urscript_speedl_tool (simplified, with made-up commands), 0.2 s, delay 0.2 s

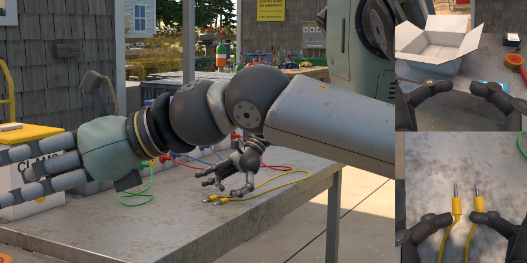R 81 458 1587, -54 73 -43, -74 -16 65, 22, tips 0 -20 129, 23 101 131, 0 19 130, -23 98 133. L -201 185 716, -89 39 24, 32 14 94, 22, tips 0 21 129, 23 -99 132, 0 -19 131, -23 -100 131. Base. Camera 1286, 0 17 98, 100 0 0

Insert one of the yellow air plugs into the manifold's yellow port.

right: speedl(in_tool([-0.010, -0.005, 0.030, 0.00, 0.00, 0.00]), a=5)
right: rq_move(210)
right: set_thumb([0.000, 0.000, 0.000])
right: set_index([0.000, 0.000, 0.000])
right: set_middle([0.000, 0.000, 0.000])
right: set_ring([0.000, 0.000, 0.000])
left: speedl(in_tool([0.000, 0.000, 0.000, 0.00, 0.00, 0.00]), a=5)
left: rq_move(211)
left: set_thumb([0.000, 0.000, 0.000])
left: set_index([0.000, 0.000, 0.000])
left: set_middle([0.000, 0.000, 0.000])
left: set_ring([0.000, 0.000, 0.000])
set_base([0.000, 0.000, 0.00])
